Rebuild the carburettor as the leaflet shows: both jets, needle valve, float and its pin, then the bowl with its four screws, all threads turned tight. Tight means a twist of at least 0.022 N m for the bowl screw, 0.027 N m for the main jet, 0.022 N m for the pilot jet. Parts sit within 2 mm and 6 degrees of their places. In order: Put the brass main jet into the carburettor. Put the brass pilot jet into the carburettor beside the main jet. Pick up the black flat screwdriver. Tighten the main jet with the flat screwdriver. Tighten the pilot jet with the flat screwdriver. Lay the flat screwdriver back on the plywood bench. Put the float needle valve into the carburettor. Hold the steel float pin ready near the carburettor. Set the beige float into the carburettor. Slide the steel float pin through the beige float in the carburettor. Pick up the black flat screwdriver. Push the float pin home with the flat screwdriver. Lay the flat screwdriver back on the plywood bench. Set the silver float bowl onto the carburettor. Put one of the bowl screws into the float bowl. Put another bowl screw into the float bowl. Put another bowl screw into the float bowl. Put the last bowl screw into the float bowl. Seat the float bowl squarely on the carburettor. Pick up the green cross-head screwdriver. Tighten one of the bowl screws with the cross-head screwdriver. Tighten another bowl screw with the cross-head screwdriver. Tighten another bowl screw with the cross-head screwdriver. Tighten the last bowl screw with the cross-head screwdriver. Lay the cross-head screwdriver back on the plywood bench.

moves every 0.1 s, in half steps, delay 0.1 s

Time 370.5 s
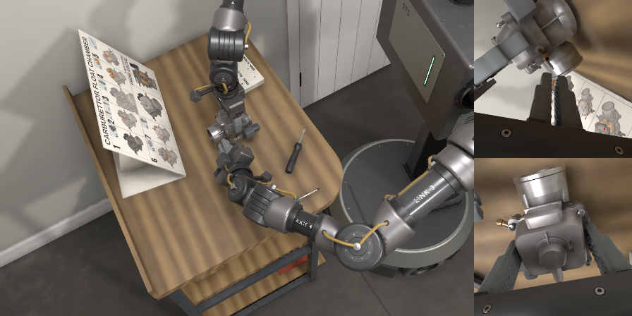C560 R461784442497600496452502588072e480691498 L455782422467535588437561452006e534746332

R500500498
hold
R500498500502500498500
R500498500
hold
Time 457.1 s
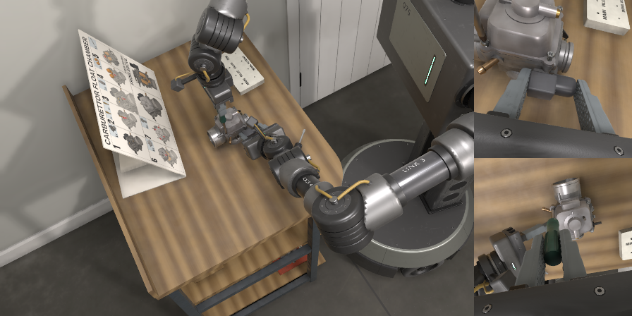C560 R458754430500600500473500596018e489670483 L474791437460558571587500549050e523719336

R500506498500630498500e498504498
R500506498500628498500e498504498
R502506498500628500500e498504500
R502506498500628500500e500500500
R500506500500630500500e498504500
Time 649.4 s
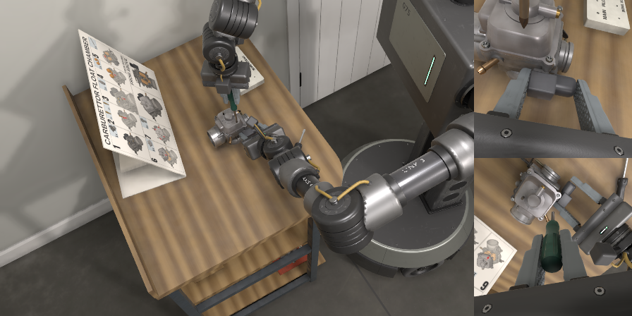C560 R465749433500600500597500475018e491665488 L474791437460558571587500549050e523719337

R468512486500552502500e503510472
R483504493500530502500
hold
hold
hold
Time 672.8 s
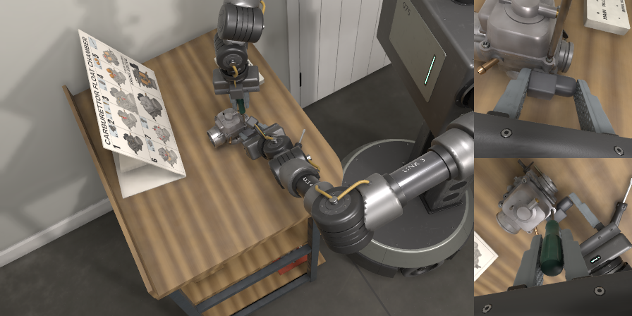C560 R471759436500600500600500499020e486672493 L474791437460558571587500549050e523719337

R500502502500528500500e502496498
R500502502500530500500e507488497
R500502502500530498500
R500502500500532500500
R500502500500532500500
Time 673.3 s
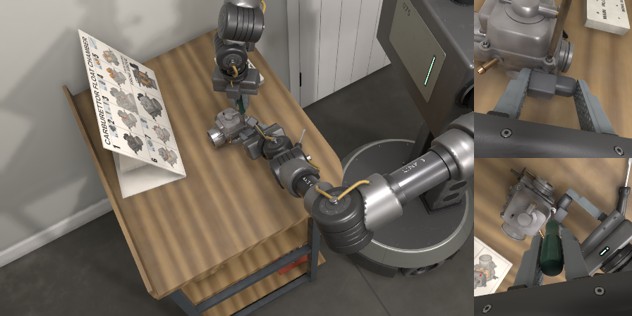C560 R470759436500600500597500474020e487671493 L474791437460558571587500549050e523719336

R500502500500532500500
R500502500500532498500
R500502500500530498500e498504500
R500502502500530498500
R500502502500532500500e502494500
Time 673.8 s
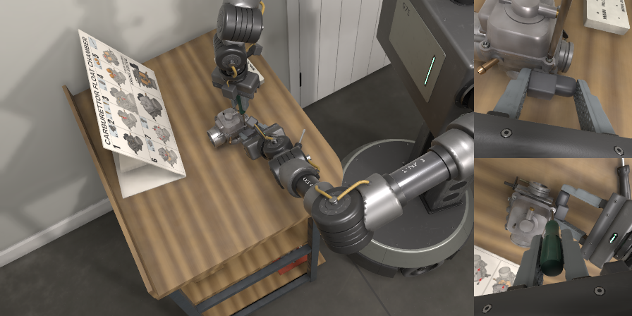C560 R470759436500600500588500452020e486672493 L474791437460558572587500548050e523719336

R500502502500532500500e505490497
R500502500500530500500
R500502500500518500505
R500502500498508500500
R500500500498502500505
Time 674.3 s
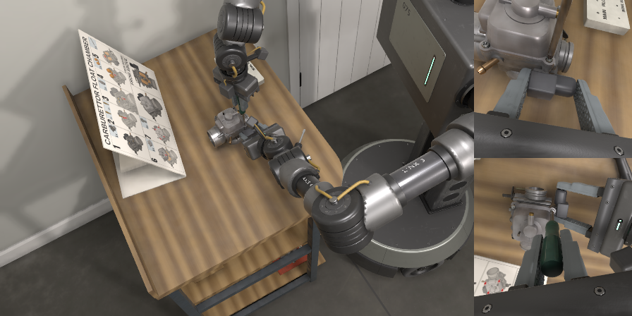C560 R470759436500600500575500434018e487671493 L474791437460558571587500549050e523719337

hold
hold
R500502500500498498505
hold
hold
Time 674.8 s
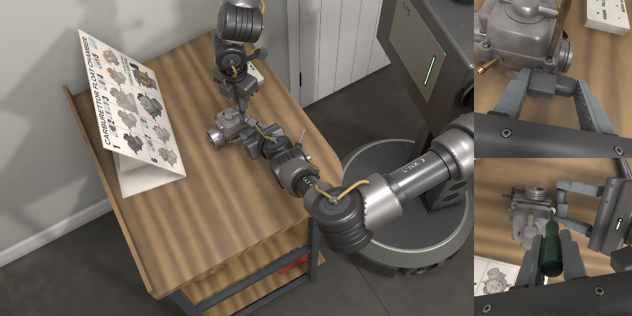C560 R470759436500600500575500434018e487671493 L474791437460558571587500549050e523719337

R502500500500500500500
hold
hold
R500502500500514500500
R500502500500528500500
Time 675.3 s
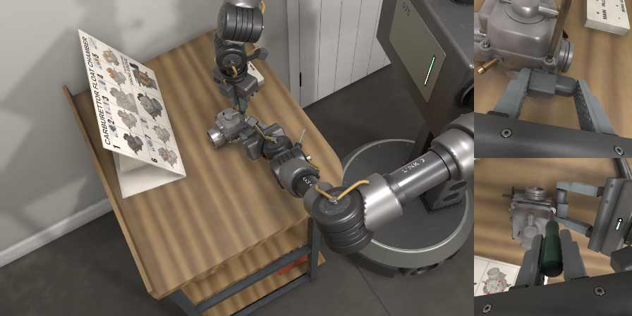C560 R470759436499600500574500432018e487671493 L474791437460558571587500549050e523719336

R500502500500534498500e499502504
R500502500500536498500
R500502500500538498500
R502502500500538500500
R502502502498538500500
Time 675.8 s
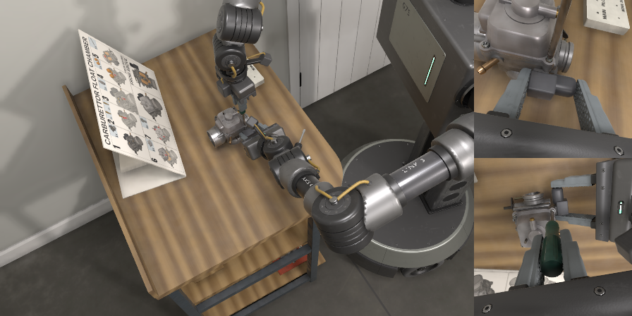C560 R470759437500600500550501414018e486672493 L474791437460557572588500548050e523719336

R500502502498534500500
R500502500498522498500
R500502500500510498500
hold
hold
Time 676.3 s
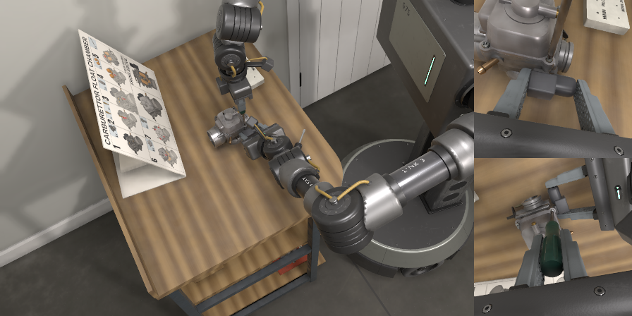C560 R470759437500600500536500407018e486673494 L474791437460558572588500548050e523719336

R502502500500490500500
R502502498500478500500
R500502498500470500500
R500502500500468498500
R500502500498468498500
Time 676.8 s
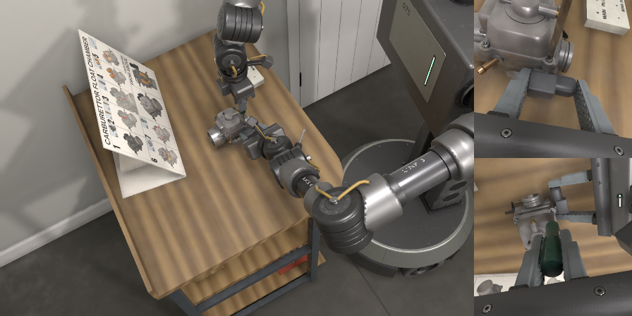C560 R470759437500600500551500414018e486673494 L474791437460558572588500548050e523719337

R502502500498468500500e504490499
R502502498500470500500
R502502498500472500500
R500502498500480500500
hold
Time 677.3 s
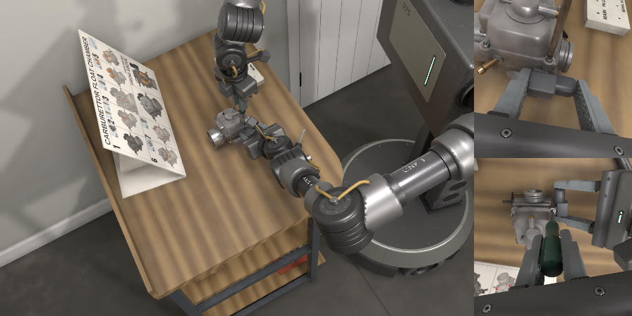C560 R470759437500600500569500428018e487671493 L474791437460557571587500549050e523719336

hold
R500502500500486500500
R500502500500474500500
R500502500500468500500
R500502500500468500500
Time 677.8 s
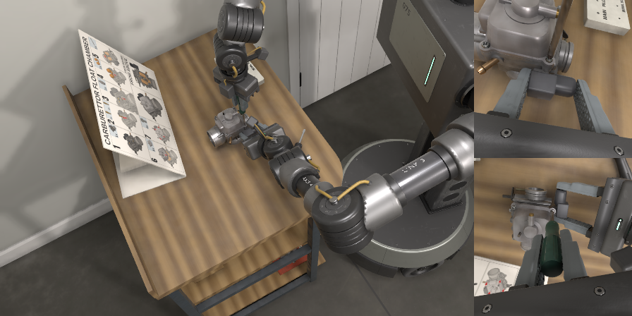C560 R470759437500600500579500438018e487670493 L474791437460558571587500549050e523719337

R500502500500468500500
R500502500500470500500
R500502500500478500500
hold
hold
